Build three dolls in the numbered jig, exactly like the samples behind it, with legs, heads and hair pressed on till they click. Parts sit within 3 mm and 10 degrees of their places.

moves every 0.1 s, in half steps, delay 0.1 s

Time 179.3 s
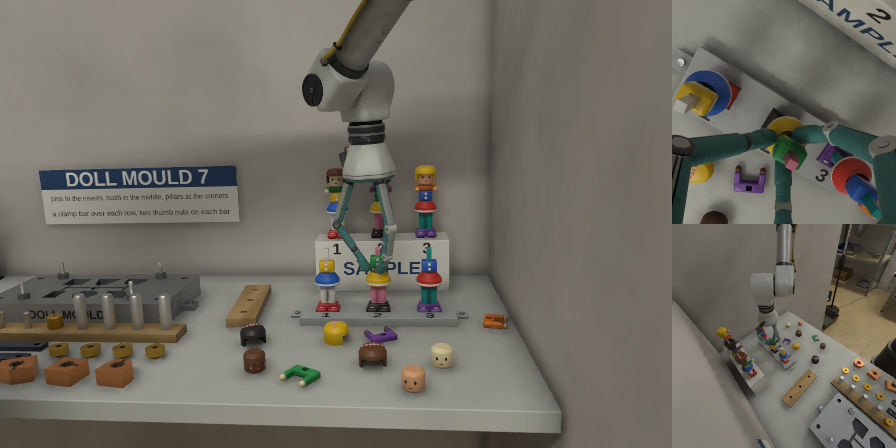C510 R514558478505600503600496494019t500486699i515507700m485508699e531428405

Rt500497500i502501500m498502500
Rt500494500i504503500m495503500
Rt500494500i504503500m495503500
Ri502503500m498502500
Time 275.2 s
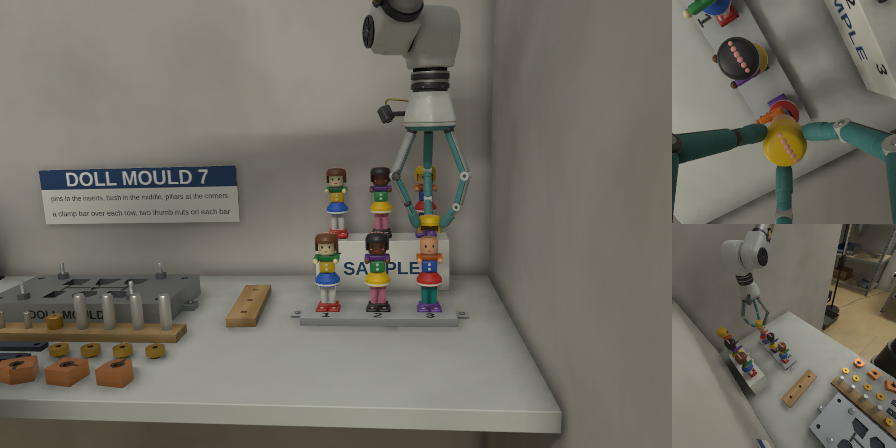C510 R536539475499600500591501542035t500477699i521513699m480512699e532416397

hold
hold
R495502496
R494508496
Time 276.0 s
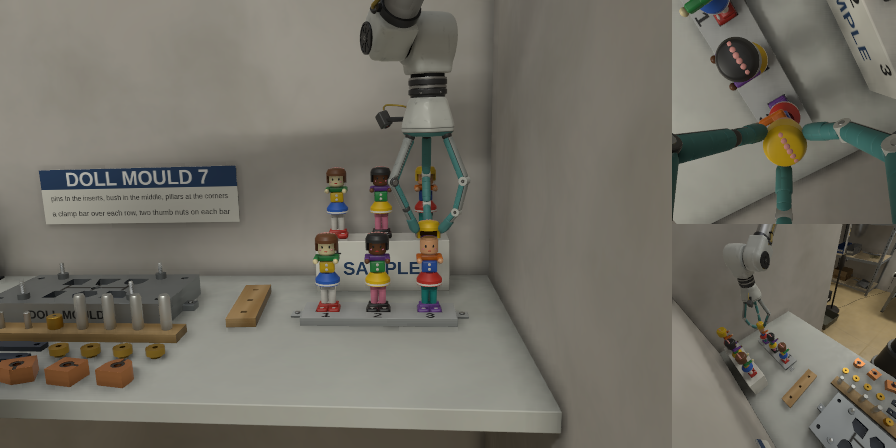C510 R535542475500600500591500542035t500477699i521513699m479512699e532417398

R496522497
R499518498
hold
hold
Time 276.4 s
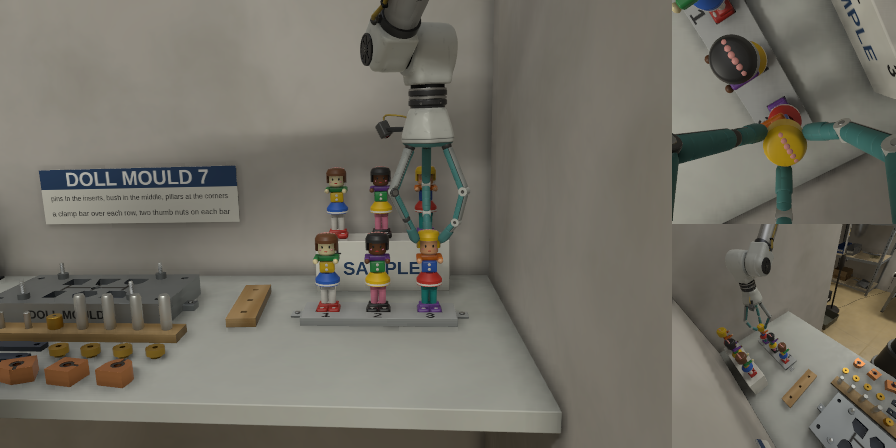C510 R535546475500600500591500542035t500477699i521513699m479512699e532418399

R496498497
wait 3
R498500496t500506499i492495498m509495498
R498502496t500510498i487492496m514492496
R498506496t500513496i483490494m517490494
R496510497t500514496i482489494m519489494
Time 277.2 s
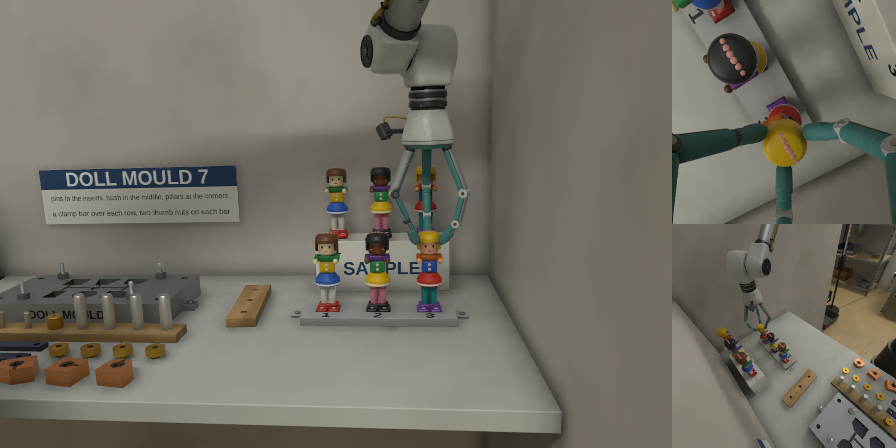C510 R535546475500600500591500542034t500478699i521512699m480512699e532418399

R496514497t500516495i480488492m521488492
R496516497t500517495i477487492m523486492
R496516497t500518494i476486491m525486490
R498518496m525486491
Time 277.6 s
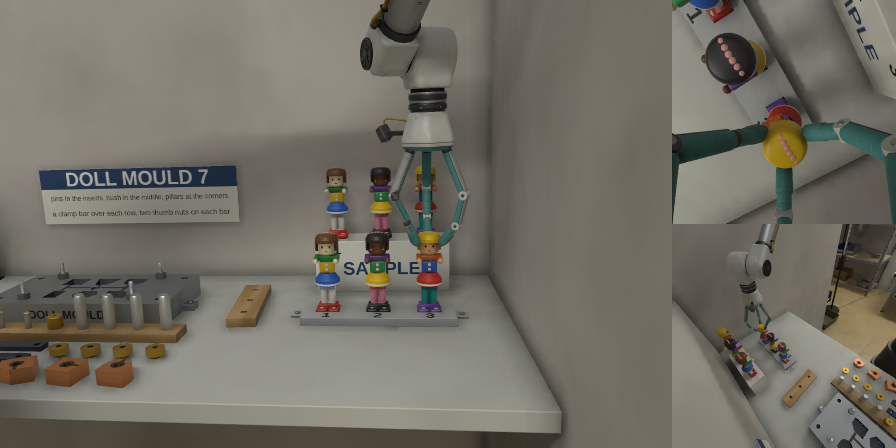C510 R535547475501600500591499542033t500478699i520512698m480512699e532419400

Rm524486491
hold
R496510497
R496504497
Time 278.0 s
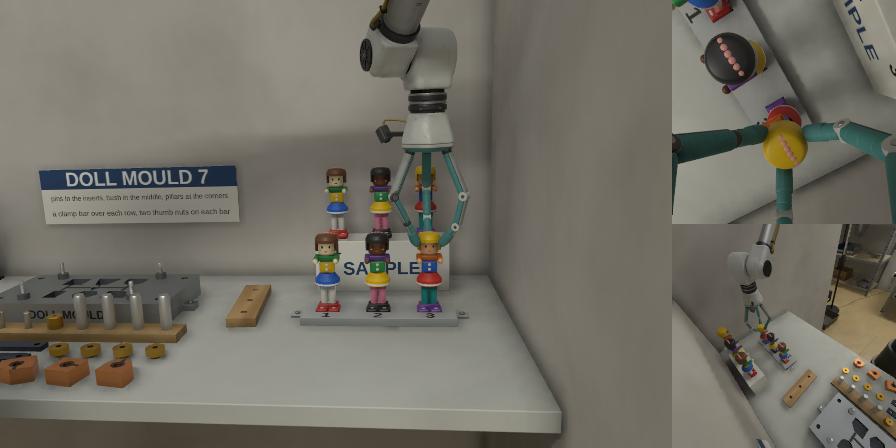C510 R535547475501600501591499542033t500479698i520512698m480512699e532419400

R496500497
R498494496
R496492497
R496490497
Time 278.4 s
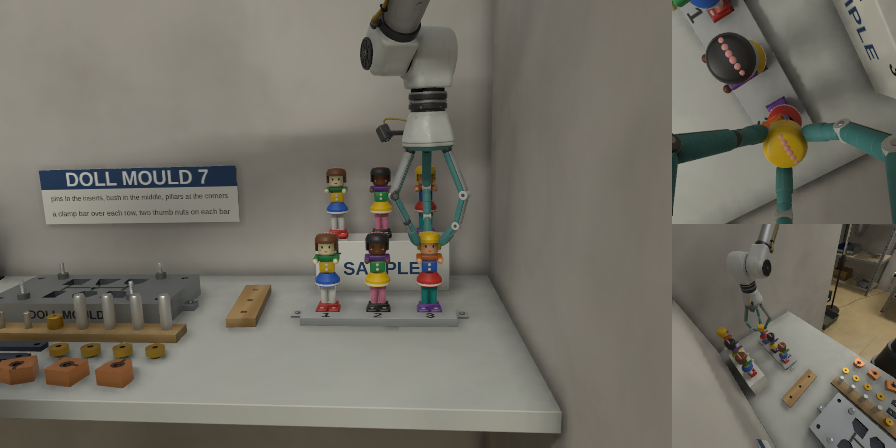C510 R535546475500600500591500542033t500478698i520512698m480512699e532419400

Rt500516496i481488494m520488493
Rt500513497i484490495m517490495
hold
hold
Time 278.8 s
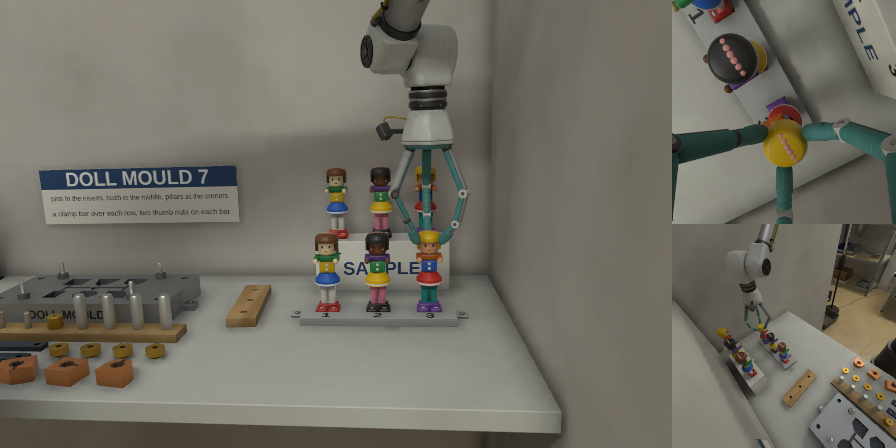C510 R535546475500600500591500542034t500478699i520513699m480512699e532418399

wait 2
R499498498
R499500498t500510497i488493496m513492496
Rt500503499i496497499m504497499
Rt500499500i501500500m499500500
Rt500499500i501501500m499501500
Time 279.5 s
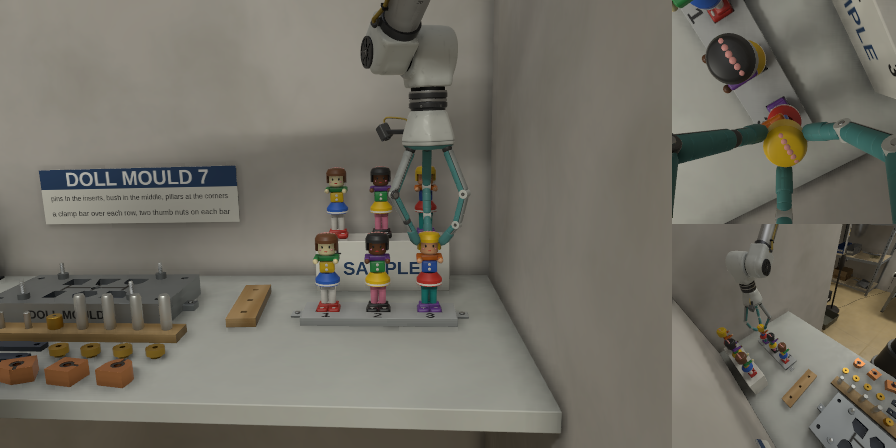C510 R535546475500600500591500542037t500476699i522513699m478513699e532418400

Rt500499500i501501500m499501500
Rt500498500i502501500m498501500
Rt500494500i504502500m496502500
Rt500494500i504502500m496502500
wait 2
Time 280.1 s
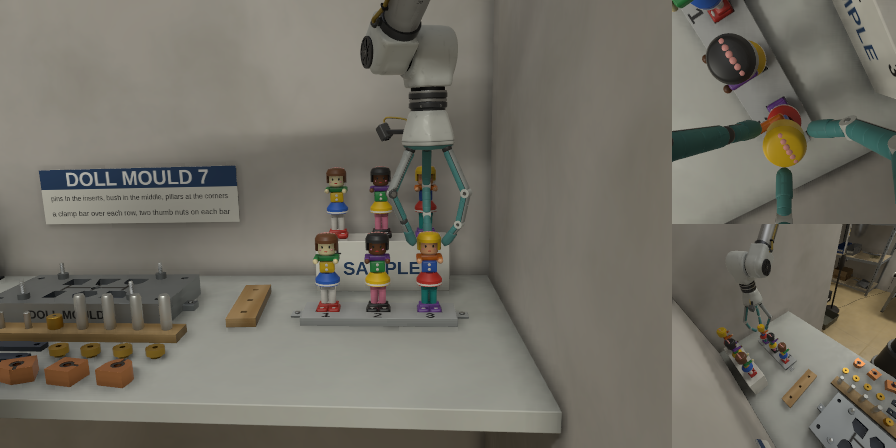C510 R535546475500600500591500542049t500469699i526516699m473515700e532418400

Rm499500500
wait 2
R493472495t500493501i506503501m495503500
R479448490t500488501i511505501m490506500
R443428477t500486500i512507500m488507500e503466462
R401426461500496500500
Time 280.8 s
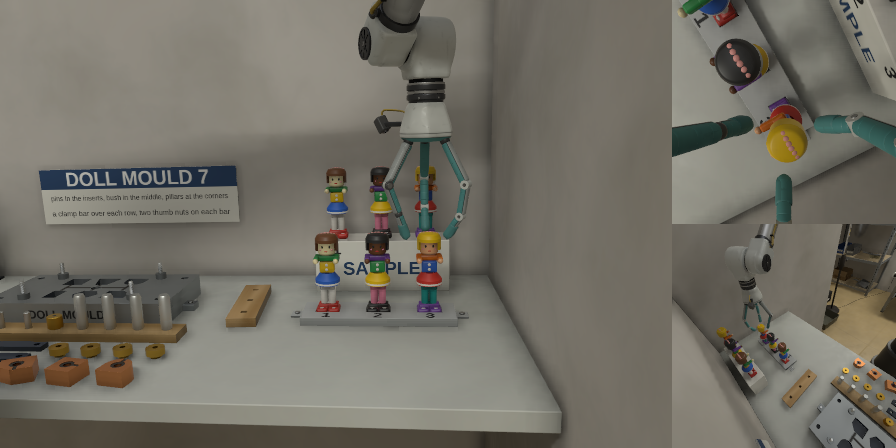C510 R533540474500600500591500542071t500458700i536521700m464521700e532415396

R364432451500482500500t500496500
R348442445500464500500
R344454445498444501500i501500500
R353464445498432501500
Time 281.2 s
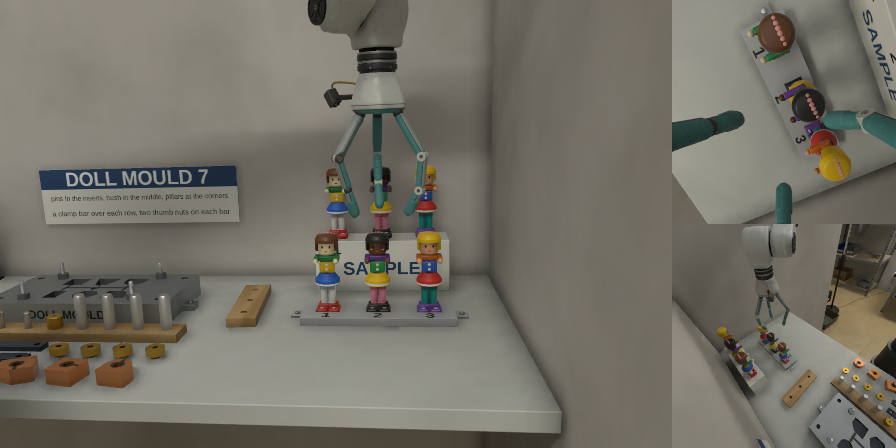C510 R513531467501600501585499552079t500454700i540524699m460523700e532410391

R377480453498434501500
R410490465498444501500
R447496480499466503500
R475498490
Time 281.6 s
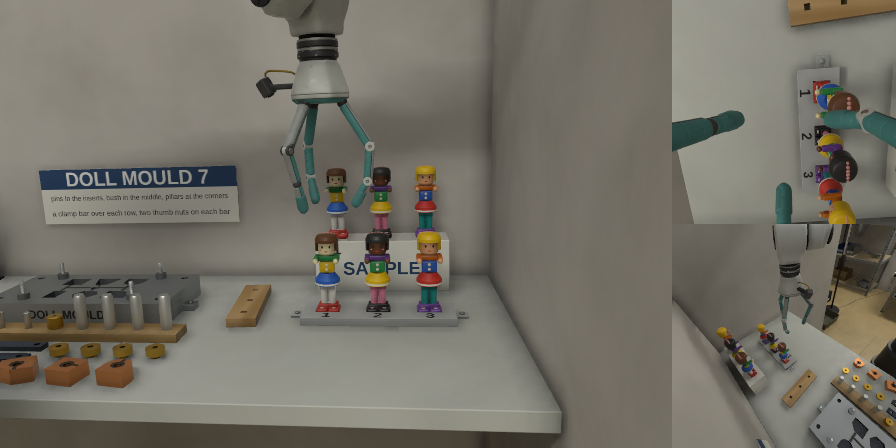C510 R493527460501600500561499579080t500454700i540523699m460523700e532408391

hold
R496498497500498500500
hold
hold
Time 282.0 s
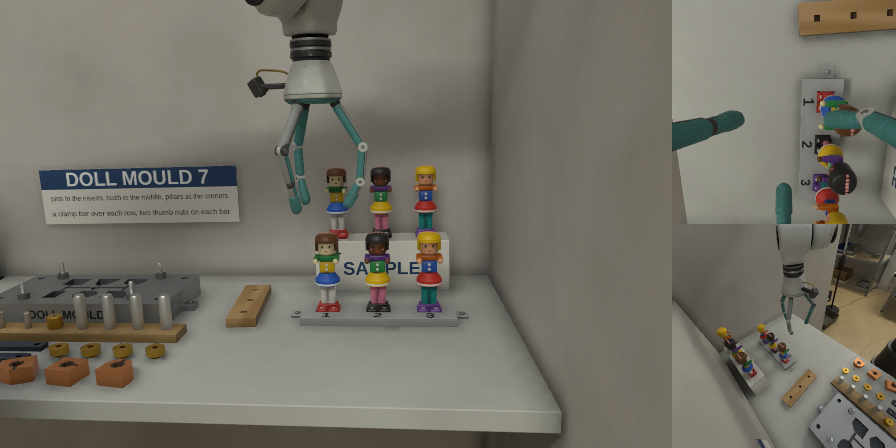C510 R491527460500600500557500582080t500454700i540523699m460523700e532408391

R499498498
hold
hold
R499500498
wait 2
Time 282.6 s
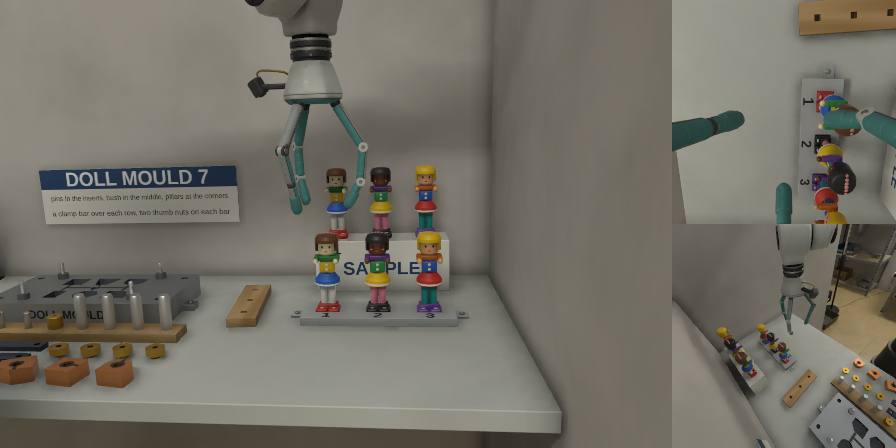C510 R491528460500600500557500582080t500454700i540523699m460523700e532408391

hold
hold
hold
hold
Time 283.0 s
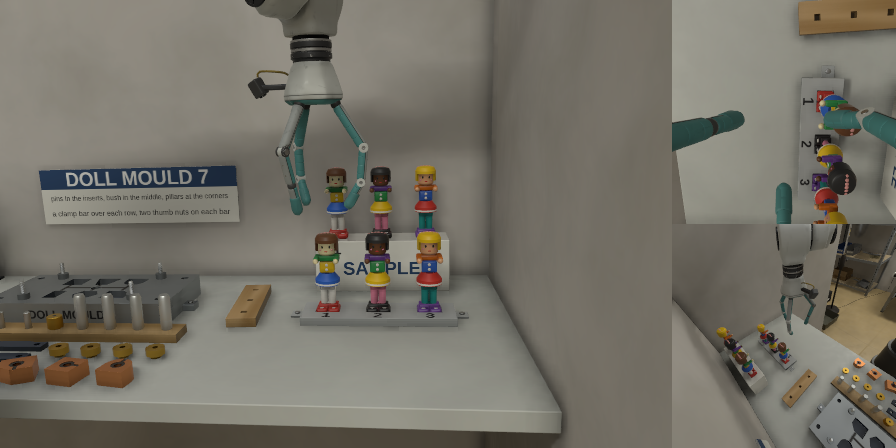C510 R491528460500600500557500582080t500454700i540523699m460523700e532408391

hold
hold
hold
hold
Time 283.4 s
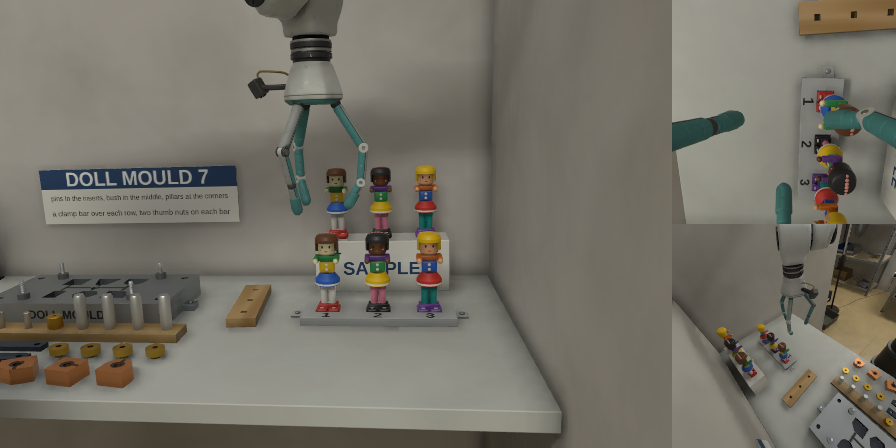C510 R491528460500600500557500582080t500454700i540523699m460523700e532408391

done
